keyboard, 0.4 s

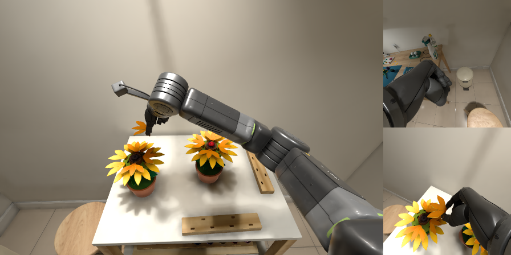R -135 365 436, -33 94 -2, -9 -1 100, 2, tips 15 34 124, 16 58 125, 6 44 72, -10 40 64, -21 39 58. L -720 369 219, -13 94 31, 91 -2 42, 0, tips 21 -44 80, 18 -47 124, 6 -44 74, -10 -40 67, -22 -39 60. Base. Head -16 39. Camera 1466, 0 63 77, 100 0 0

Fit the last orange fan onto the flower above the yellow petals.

R> a65 f46 s17 x2
